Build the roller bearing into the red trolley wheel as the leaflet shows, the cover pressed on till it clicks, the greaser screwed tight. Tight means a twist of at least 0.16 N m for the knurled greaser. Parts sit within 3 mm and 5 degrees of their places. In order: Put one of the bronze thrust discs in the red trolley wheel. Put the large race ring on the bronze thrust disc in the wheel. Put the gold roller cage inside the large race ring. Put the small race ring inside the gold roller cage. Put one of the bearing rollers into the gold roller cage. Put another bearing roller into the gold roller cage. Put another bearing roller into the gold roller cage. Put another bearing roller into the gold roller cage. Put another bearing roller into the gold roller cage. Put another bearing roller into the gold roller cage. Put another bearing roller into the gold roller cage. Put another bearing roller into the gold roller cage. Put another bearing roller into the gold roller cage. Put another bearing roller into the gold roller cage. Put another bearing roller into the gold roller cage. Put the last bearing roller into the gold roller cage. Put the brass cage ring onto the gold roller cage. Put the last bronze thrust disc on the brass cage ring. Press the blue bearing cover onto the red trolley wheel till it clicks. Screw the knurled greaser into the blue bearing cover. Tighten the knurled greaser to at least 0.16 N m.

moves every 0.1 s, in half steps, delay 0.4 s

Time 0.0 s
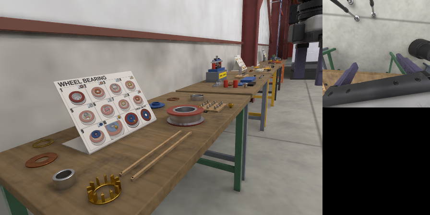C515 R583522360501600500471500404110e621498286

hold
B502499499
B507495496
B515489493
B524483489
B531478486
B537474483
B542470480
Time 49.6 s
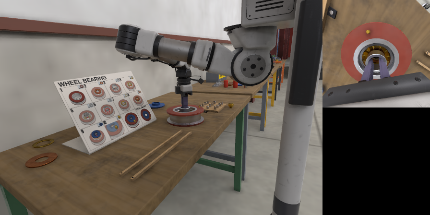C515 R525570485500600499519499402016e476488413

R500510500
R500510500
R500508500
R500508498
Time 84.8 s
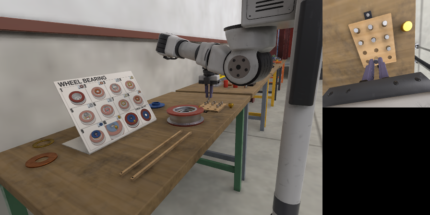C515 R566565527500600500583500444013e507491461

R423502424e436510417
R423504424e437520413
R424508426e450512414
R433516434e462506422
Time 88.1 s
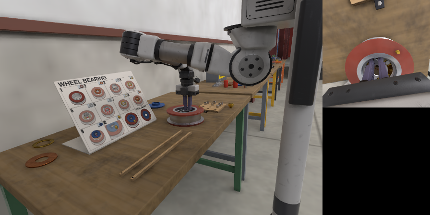C515 R530572491500600500583500444013e477492421

R500470500
R517462511500500500504
R545466530
R571476547
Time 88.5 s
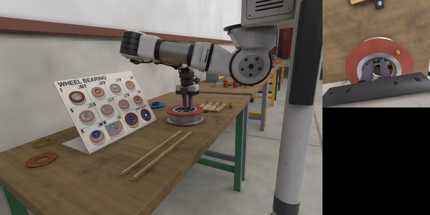C515 R530572491500600500583500444019e477492421

R585488558
R592494563
R597498564
R597502564
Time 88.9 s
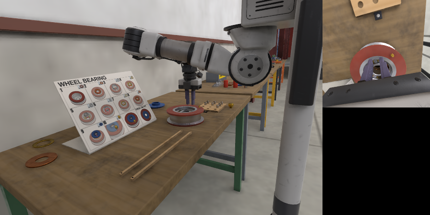C515 R536565496500600501583500444020e480489424

R597506564
R592514563
R585526558
R569538547
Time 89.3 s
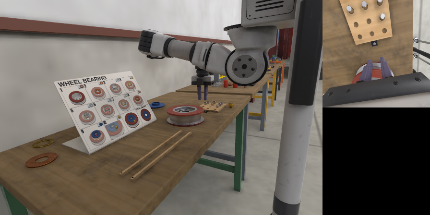C515 R555564509500600500583500444023e490489443

R543546530
R519540514
R505520505
hold
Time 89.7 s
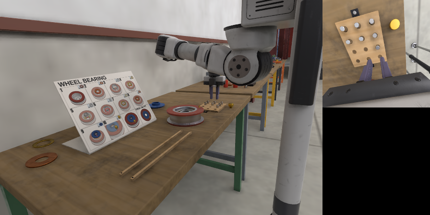C515 R574568521500600499583500444023e506493461

hold
R500500500
R500504500
R500510500
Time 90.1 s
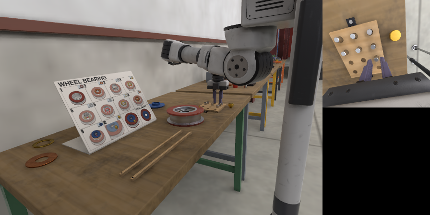C515 R578575524500600500583500444023e512497466

R500516500
R500522500
R500520500
hold
R500502500
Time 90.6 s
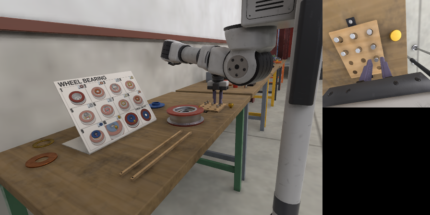C515 R578576524500600500583500444023e511498466

R500500500500500500487
hold
hold
hold
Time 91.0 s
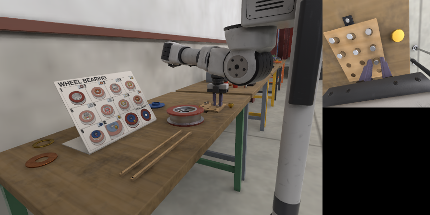C515 R578579524500600500583500444023e512499466

hold
hold
R500496500
R500472500
R498446498
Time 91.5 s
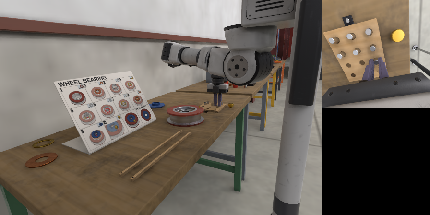C515 R578579524500600500583500444013e512499466

R490436492
R478442482
R458450466
R439460449
R426472439
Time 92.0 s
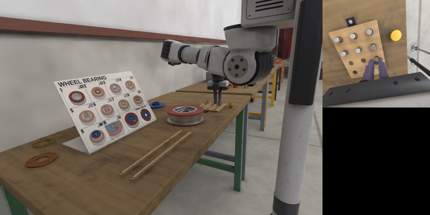C515 R578573524500600500583500444013e511496465

R422484438
R420492437
R419496435
R419498435
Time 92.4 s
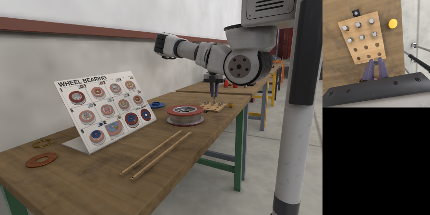C515 R570563517500600500583500444013e503490457

R419500435
R420502437
R422504436
R422506436
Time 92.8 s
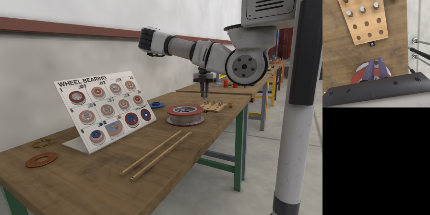C515 R553560504500600501583500444013e489486441

R422510436
R430516445
R444522456498500502500
R468528474
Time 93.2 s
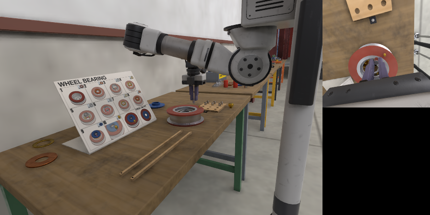C515 R536560490500600501583500444013e479485421

R488528490
hold
R502506502
hold
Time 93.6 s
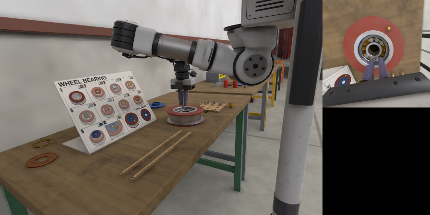C515 R522563479500600501583500444013e475487403

R500500500
hold
R500502502500500498500
R501504504
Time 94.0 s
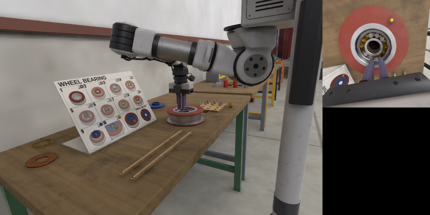C515 R521567478500600500583500444013e474488403

R498508502
R498510500
R500510500
R500510500
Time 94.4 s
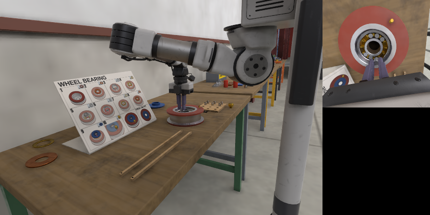C515 R521567478500600500583500444013e474489403

R500512500
R500512500
R500510500
R500508500
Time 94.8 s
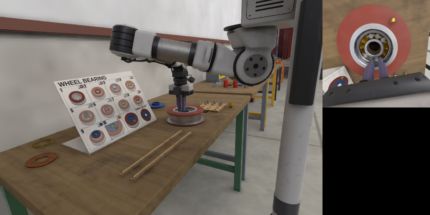C515 R521569478500600500583500444013e474490403

R500506500
hold
hold
hold
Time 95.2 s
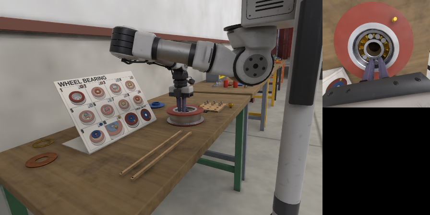C515 R521572478501600500583500444013e473491404

R500500500500500500515
R500500500500500500506
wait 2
R500490500
R500472500
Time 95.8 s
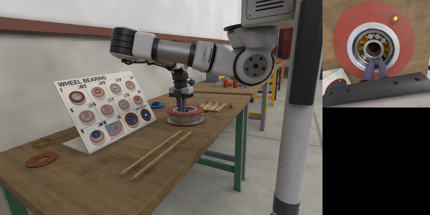C515 R521572478500600500583500444013e473491404

R511462514500496500504
R529466541500490500500
R545476570500486500500
R556486586500482500500
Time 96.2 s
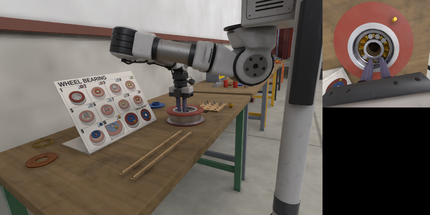C515 R521571478501600500583500444019e473491404

R561494592502480500500
R563496591502480500500
R562496594502480500500
R562498594500480500500
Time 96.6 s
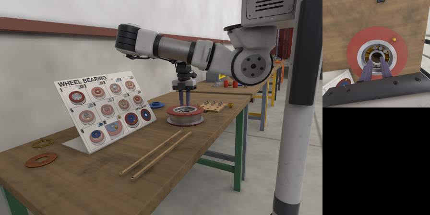C515 R527564488500600500587500450023e476488412

R562500594502480500500
R562500594502482500500
R560504592502482500500
R560508592502480500500
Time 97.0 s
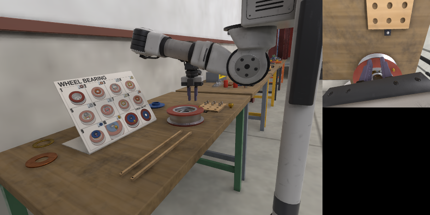C515 R540564508500600500593500464023e485488434

R559516590502480500500
R556528586502480500500
R545538570502484500500
R528544545502488500500
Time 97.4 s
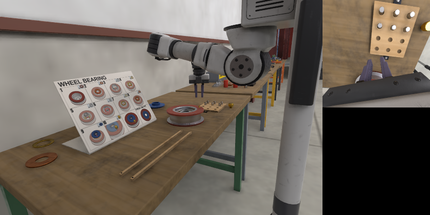C515 R553564527500600500597500477023e498491453

R513536524502492502500
R504520509502496502500
hold
R498500498
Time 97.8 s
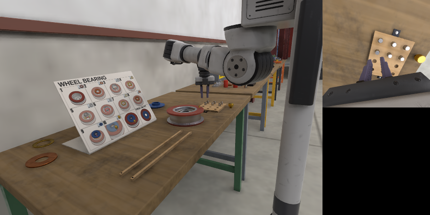C515 R564571543500600499599500490023e514497467

hold
hold
R502508498
R501516496
